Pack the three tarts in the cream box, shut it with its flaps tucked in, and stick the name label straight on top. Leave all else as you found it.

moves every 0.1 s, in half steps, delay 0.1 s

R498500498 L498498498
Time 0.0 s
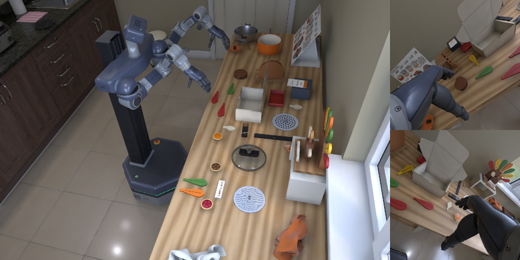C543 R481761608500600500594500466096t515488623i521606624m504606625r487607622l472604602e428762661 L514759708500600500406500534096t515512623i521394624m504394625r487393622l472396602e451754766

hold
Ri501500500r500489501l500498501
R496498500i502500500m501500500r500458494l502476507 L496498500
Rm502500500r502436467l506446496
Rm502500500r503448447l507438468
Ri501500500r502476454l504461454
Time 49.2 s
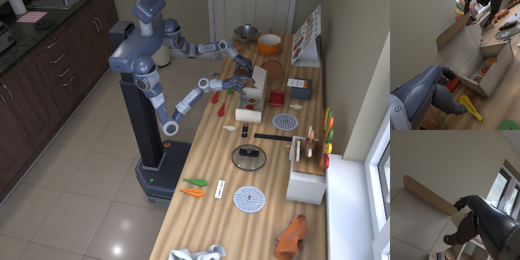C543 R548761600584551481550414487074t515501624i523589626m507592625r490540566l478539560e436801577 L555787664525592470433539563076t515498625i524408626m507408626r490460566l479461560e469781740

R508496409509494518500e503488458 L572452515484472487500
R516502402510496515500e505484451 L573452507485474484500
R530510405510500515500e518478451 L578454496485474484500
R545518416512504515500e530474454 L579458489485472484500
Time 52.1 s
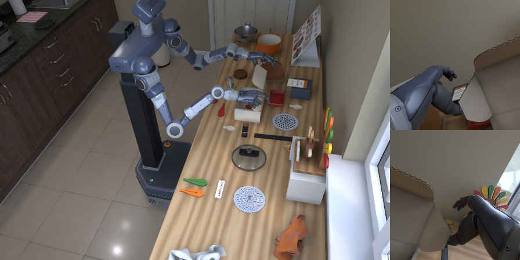C543 R561771578566575505572439467076t512501624i523592626m507593625r490540566l478539560e446793564 L581771654554575461422561509076t512499624i524408626m507408625r490460566l479461560e480790717

R494508541521482511500t508500500 L475510469486518520500t507500500
R502508529521480511500 L485508471486522520500
R507506525521474511500t503500500 L492504473489526521500
R509504522521470509500 L496502474490528519500
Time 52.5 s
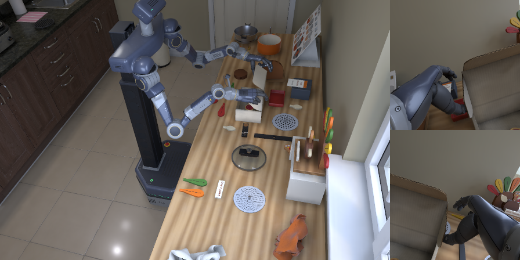C543 R560773587557578527582451470076t518501624i523592626m507593625r490540566l478539560e447792562 L576773647535577447415550517076t517499624i524408626m507408625r490460566l479461560e482788720

R510502522518468508500t501500500 L498502473489532515500t502500500
R511502524515466505500t500501500 L498502473487534511500
R509500524515466499500 L497498475488534507500
R506498521515466494500t499500500 L493498477486534503500t501499501
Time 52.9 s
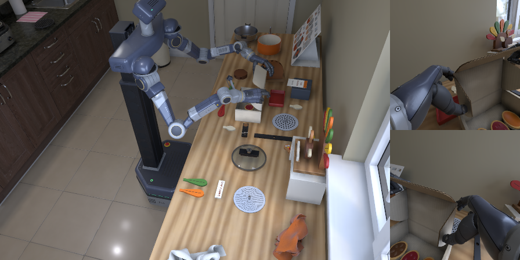C543 R562774593543576550590458487076t518501624i523592626m507593625r490540566l478539560e450787555 L575774641511575435416543535077t517500624i524408626m507408625r490460566l479461560e488782723

R505498518512466491500 L492498479487534499500t500499501
R502496516509466490500 L493496481488534496500
R497498516507466489500t500501500 L490498485491534493500t500499500
R493500515504464488500 L487500488492534490500
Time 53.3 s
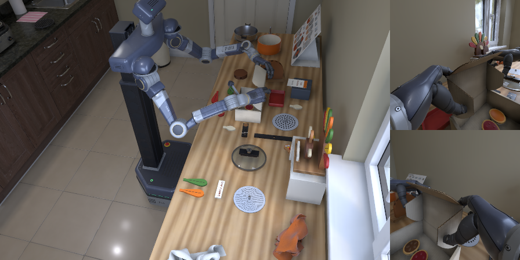C543 R563773598532569565588453507077t515500624i523592626m507593625r490540566l478539560e453783553 L574773637494569428429547551077t516500625i524408626m507408625r490460566l479461560e493779719

R487500516501466485500 L483500494491532488500t500498500
R480500516499472481500 L476502498490528485500
R473506513496482474500t501501500 L469508503491518476500
R465514509492492469500 L463514510491508469500
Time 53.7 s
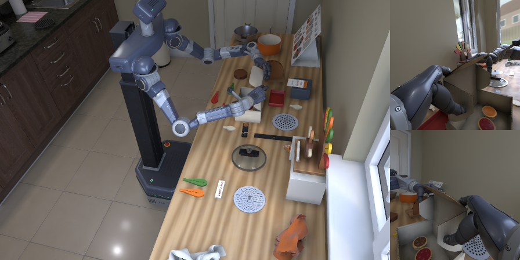C543 R560774601525565572577442526077t515501624i523592626m507593625r490540566l478539560e456782555 L570774636485565426448558562077t515499625i524408626m507408625r490460566l479461560e496778715

R460520507489498466500 L463520514491504465500
R463522503488498464500 L467522515491502465500e459536499
R467526502489498466500 L471524515492502467500t500499500
R470528501490498468500i501499499 L475524514494502468500i500502500
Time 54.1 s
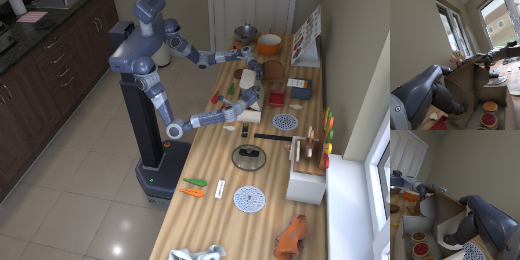C543 R553778602540562567558426534076t516501624i523593626m507593625r490540566l478539560e448791560 L563778639499562422467574559076t515498625i524407626m507408625r490460566l479461560e487786715

R476520494489498472500 L481522512496502472500
R482510487489502483500t500501501 L487516511496502478500
R491490476491510499500i500498500e487500488 L492510507498502488500
R497474469493514511500t499501501i500498501 L496504501
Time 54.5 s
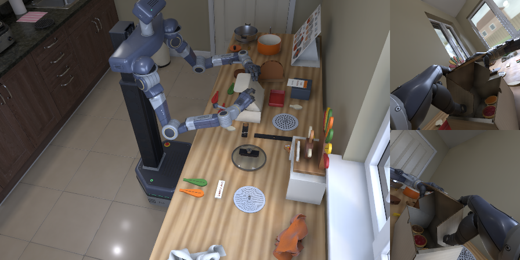C543 R549782600551560562546421539077t516501624i524593625m507593625r490540566l478539560e441796564 L560782641510558419483581556076t515498625i524406625m507408625r490460566l479461560e481791713

R498478477497510508500 Lt500500499i500504500
R497492493499504503500t499499499i500500501
hold
Li500505500
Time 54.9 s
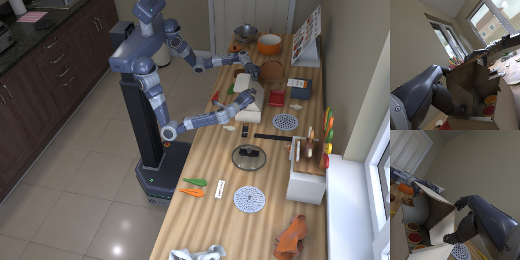C543 R549778596551564557552424538076t515502625i524592626m507593625r490540566l478539560e440795561 L560783641510558419483581556077t515499624i524406625m507408625r490460566l479461560e481792713

hold
Lt500500501
R489484498498506505500t500509500i500493499m500491500 Li500505501
R471458492493516511500t500513500i500490499m500488500 Li500505501
R464436495491522516500t500513500i500489500m500488500 Li500505501
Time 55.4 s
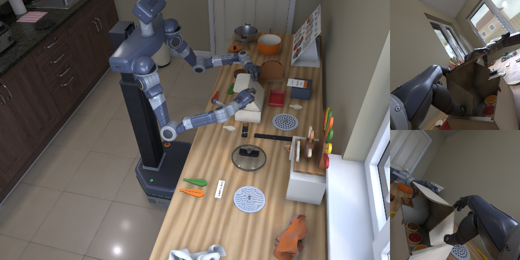C543 R547776595551567554556426537068t515505624i524588625m507588625r490540566l478539560e439795561 L560783641510558419483581556077t515499624i524407625m507408625r490460566l479461560e481792713

R466428506490524519500t500505500i499498500m500498500l501500499
R476432522490526519500t501518498i499491500m500492499r500501498l501501498
R486442537490526519500t500502500i500498500m500498500r499500500l500500499
R497458555490526519500t501516498i499490499m500490498r500500499l500500499
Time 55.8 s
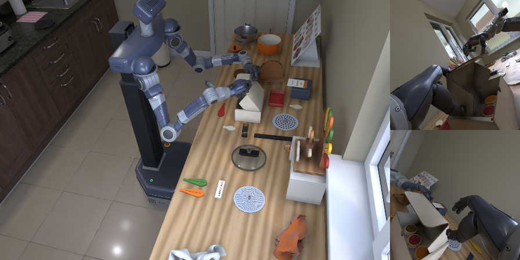C543 R541762597550577539572438531044t515520624i523579625m507578625r490540565l479539559e441792557 L560782641510558419483581556077t515500624i524408625m507408625r490460566l479461560e481792713

R511480573490526519500t500493501i500501500m500502501r500500501l500500501
R521496584490526519500r500500501 Lt500498500
R526502586490526519500
R524514581490526519500e578456543
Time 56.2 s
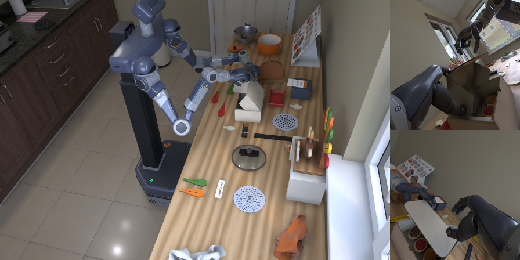C543 R544759613544587523585452520045t515518624i523578625m507578626r490540566l479539559e457784558 L560783641510558419483581556077t515499624i524408625m507408625r490460566l479461560e481792713

R523530571491526516500t500498500e561466548
R515538550491524516500 L502496506
R507536525492520514500 L513490512i501505501
R503528507495514508500 L526490512504500500500
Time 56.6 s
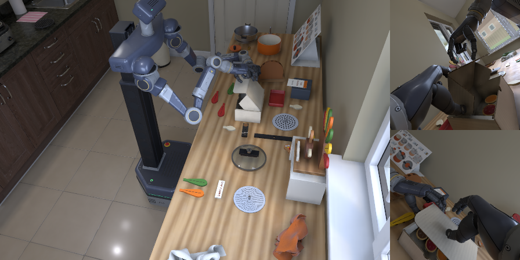C543 R548765626535593509593465506048t515515624i523578625m507579626r490540566l479539560e471777568 L561782642510558419483581556075t515499624i524410626m507408625r490460566l479461560e481791713

R498520501498508505500 L536496504514504503500i500498500
R497514499 L541504495524506508500t500501500i499496499
R497510497 L539512490531506509500
R497506497499500498500 L536520487536506510500
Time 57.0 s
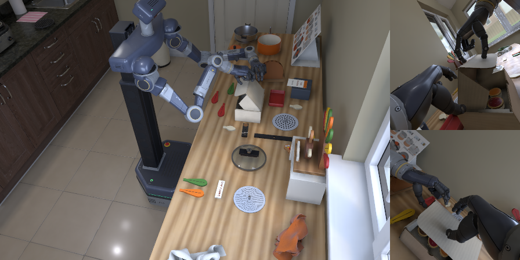C543 R549769627532595505595468501048t515515624i523578625m507579626r490540566l479539560e472776571 L569783643505569428482572567075t515498624i524409625m507408625r490460566l479461560e490784714

R495504498 L533526485536504510500i500499500e556440496
R496504500499500498500 L532534482535504508500
R497506499t500498500 L533544479536504505500
R499508498501500497500 L528554477534502504500
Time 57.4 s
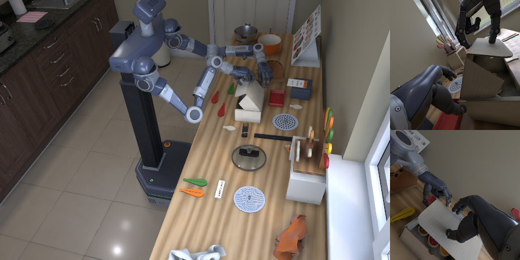C543 R548771627533594504594467502048t515515624i523578625m507579626r490540566l479539560e471777571 L577791640496586449481549585076t515499624i523408625m507408625r490460566l479461560e503771713

R499508498500500496500 L519558478529502504500
R497510499 L501550485520502501500
R497514499499500496500 L479532495
R500520500497500493500 L473518502
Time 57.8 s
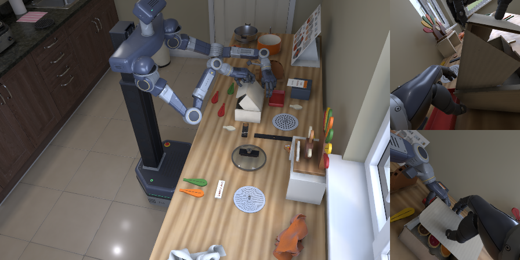C543 R548773626535594505594465501050t515514624i523579625m507579626r490540566l479539560e470779570 L579803637493594466481532593076t515499624i523408625m507408625r490460566l479461560e509764705

R502526499496500491500 L485504501
R505530496498500490500
R505532496498502488500t500501500
R500534496495504481500
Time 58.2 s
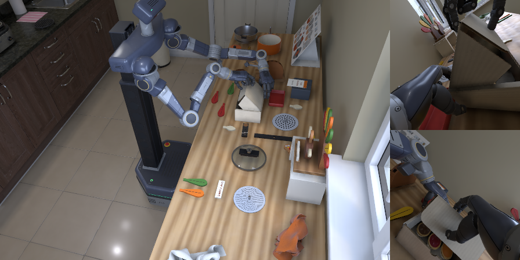C543 R549778626541591502591459502051t516513624i523579625m507579626r490540566l479539560e465783570 L577804638494594466481533593076t515499624i523408625m507408625r490460566l479461560e507768707

R491538499493504471500e444542498 L497498499
R485538501494504468500e434544500
R487534501498502471500t499502500e431542505
R489530500501500474500r500500502e434538506 Li502501500
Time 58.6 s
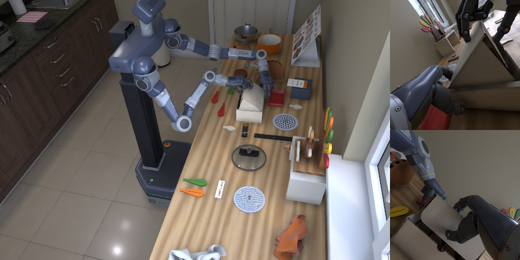C543 R548785626559581497581442502051t515513624i523579625m507579626r490540565l479539559e454791570 L577804638494594466481533593076t515499624i522407625m507408625r490460566l479461560e507768707

R489526500502500476500t500503500e439532508 L496496500
R489520500501500480500r500501502 L504482505i503501500
R491512499501500487500t501504500 L521460516
R493506498501498491500 L523458517500500500500
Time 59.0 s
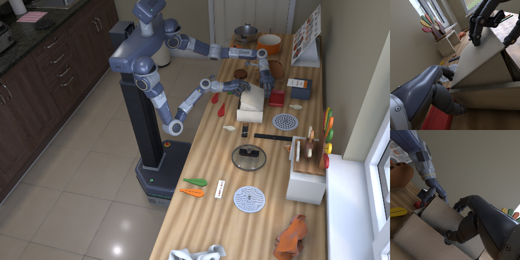C543 R546789626570571497571430501050t514514624i523579625m507579626r490540566l479539560e441798572 L578802638494594466481533593076t515499624i524408625m507408625r490460566l479461560e507767707

R496502500 L510478509
Rt501502501r500500499 Li499500500
hold
Ri500498500
Rt501501500i500497500
hold
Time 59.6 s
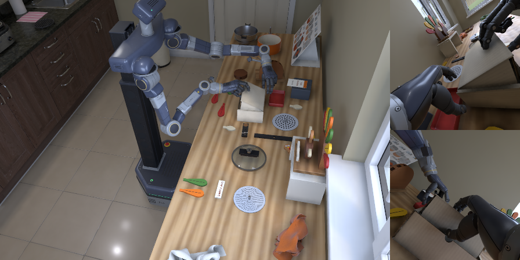C543 R545789626572569498569428502049t515516625i524580625m507579626r490541566l479539560e438799573 L581798640493594466481533593076t515499624i524408625m507408625r490460566l479461560e510763706

hold
L496498501
Rt502501500i501497500
hold
Rt502500500i500496500
Rt501500499
R500500500499496503500 L501494504499498498500t500493500i500508500m500507500
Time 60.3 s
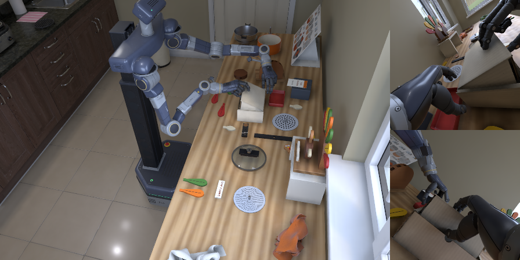C543 R545789626572569498569428502049t515515625i524579626m507579626r490541566l479539560e438799573 L581798641493594466481533593076t515499624i524408625m507408625r490460566l479461560e510763706

R501498497500486511500 L509484514499492496500t500488500i500513500m500512500
R498498494499482520500 L516480524496486495500t500488500i500513500m500512500e491500527
R494502496497488527500t500502500 L521484528495476491500t500489500i500513500m500512500
R492510501497494531500t499503500i500496499 L524490529493470488500t500490500i500505500m500511500
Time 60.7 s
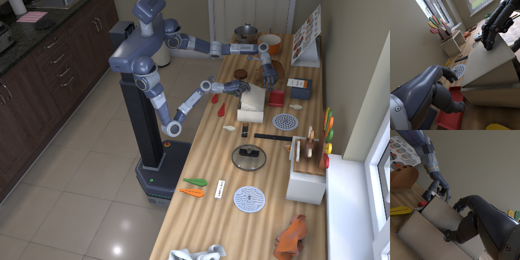C543 R545789626566575503574434508051t517513624i524579626m507579626r490541566l479539560e440798569 L583795643498593464476534591055t515489624i524419625m507418625r490460566l479461560e509763710

R491516504496498536500t499501500 L521494526491468486500t500491500i500505500m500505500
R490522502495500536500t499500500 L519496523491468486500t500498500i500504500m500505500
R492524501495500536500 L518498519491468486500t500497500
R494522502497500531500 L517500517491468486500t500495499i499503500m500505499l500500499
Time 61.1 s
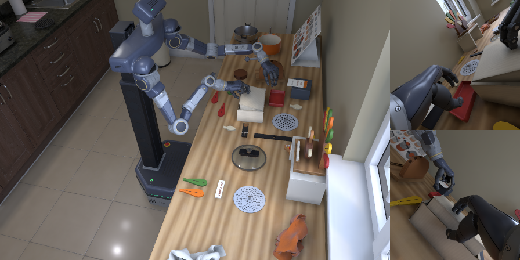C543 R543793626545589502589455511048t516516624i524578625m507579626r490541566l479539560e451792566 L590794649516590460459543580037t515479624i524427625m507427625r490460566l479461560e502771717

R498518501498500522500m500499499e533476498 L517502517493468488500t500499500i500501500m500501500l501500500
R497510499497500516500 L517502517493468488500t500499500
R497498499499500509500 L516504515492468486500
R500486494500498504500i499499500 L516504515492468486500
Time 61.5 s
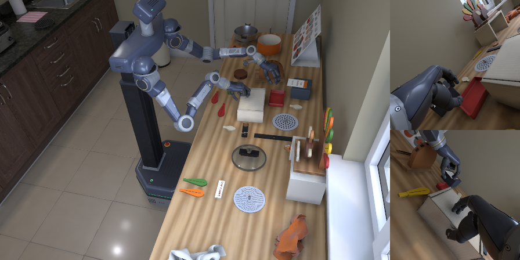C543 R542797627528596500595473512048t515515624i524577625m507579625r490541566l479539560e458787566 L595794653534585461445552565032t515477624i524430625m507430625r490460566l479461560e494779719

R502470482501492504500i499501500 L518504513491470488500
R505460468502484506500i500502501 L520506514491470488500
R512464453502474510500 L520508514492468486500
R518470440502468510500i501502500 L522510513492468486500
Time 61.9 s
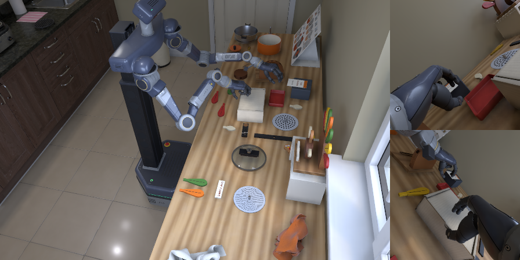C543 R543792623523597502596477518048t515515624i523577625m507579625r490541566l479539560e460784563 L600795657551579465437562547033t515477624i524430625m507430625r490460566l479461560e488785717

R522476429502464510500i500501500 L528510511492468486500
R524482422500462511500 L530514510493472488500
R528486417497464510500 L530518506495480491500
R534490414497464508500 L524516502498488494500
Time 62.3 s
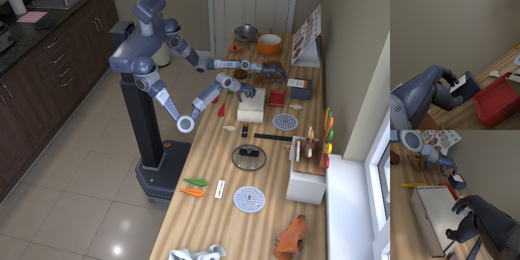C543 R548787608514599507589485543049t515515624i524579625m507579625r490541566l479539560e461777553 L607798660566571475435570528033t515477624i524430625m507430625r490460566l479461560e485790708

R537492411494462507500 L511506502499494498500
R529494425495468504500 L501500502
R511496462
R501498491498496501500
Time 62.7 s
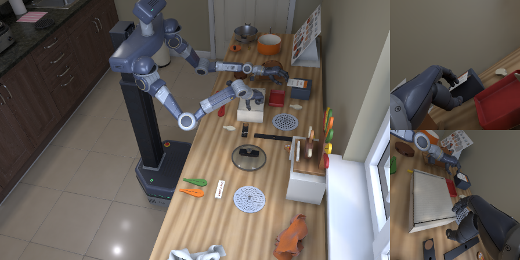C543 R555785589506600506575491566049t515515624i524579626m507579625r490541566l479539560e466767548 L611800661568569478434572523033t515477624i524430625m507430625r490460566l479461560e486791704

hold
L498498501
hold
hold
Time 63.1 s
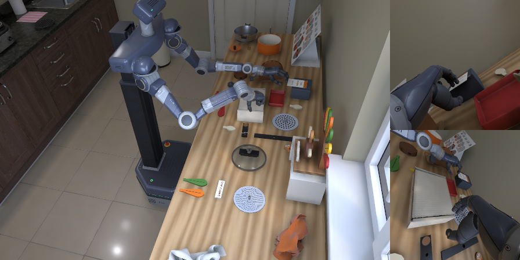C543 R556785588506600506574492567049t515515624i524579626m507579625r490541566l479539560e466766548 L611800661568569478434572523033t515477624i524430625m507430625r490460566l479461560e486791704

R497500503 L500496500
hold
hold
hold
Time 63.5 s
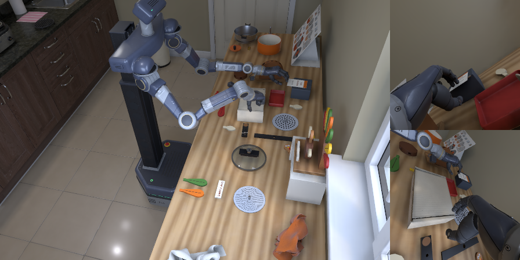C543 R556785588506600506574492567049t515515624i524579626m507579625r490541566l479539560e466766548 L611800661568569478434572523033t515477624i524430625m507430625r490460566l479461560e486790705

L507498495t500495500i500504500m500505500
L519498493500502500500
L529498491t500495500i500505500m500505500
L531498492t500496500i500505500m500506500
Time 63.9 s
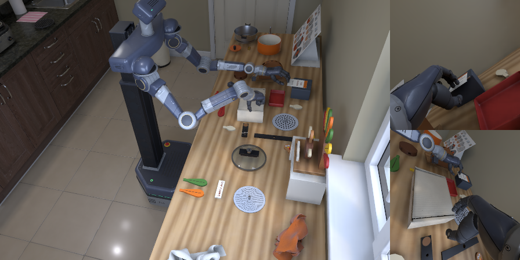C543 R556785588506600506574492567049t515515624i524579626m507579625r490541566l479539560e466766548 L614800660568570477435572524025t515473624i524433625m507434625r490460566l479461560e489788706

L524496491t500496500i500505500m500505500
L515494494t500496500i500505500m500506500
L505492496t500496500i500505500m500501500
L499492498t500496500i500505500
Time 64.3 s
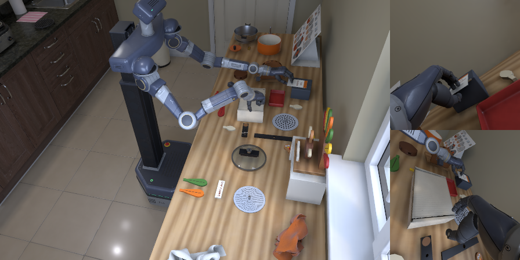C543 R556785588506600506574492567049t515515624i524579626m507579625r490541566l479539560e466766548 L620800658568570477435572524014t515469624i524439625m507440626r490460566l479461560e496781707

L497492497t500496500i500505500
L497492497t500496500i500505500
Lt500495500i500505500
L496496500t500495500i500501500
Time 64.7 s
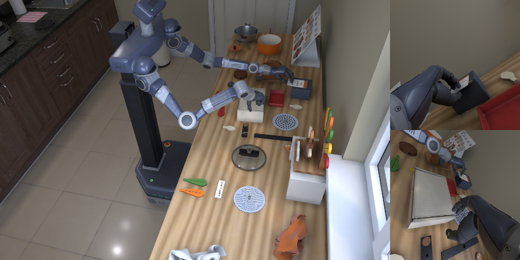C543 R556785588506600506574492567049t515515624i524579626m507579625r490541566l479539560e466766548 L620799658568569477435572524008t515465625i524444626m507439626r490460566l479461560e496781706

Lt500494500
Lt500497499i499504499m500502499
Lt501492497i498508497m499505498r500500498l500500498
Lt501487495i497512496m499508497r500500497
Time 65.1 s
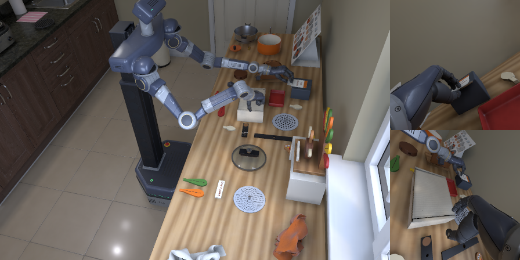C543 R556785589506600506574492567049t515515624i524579626m507579625r490541566l479539560e466766548 L620798658568569477435572524005t515461625i524444626m507440625r490460566l479461560e496782706

Lt502485494i497512495m499507497l500500497
L496496500m500505498r500500497l501500497
L494488500i497513495r500500497
L485472501l501499498
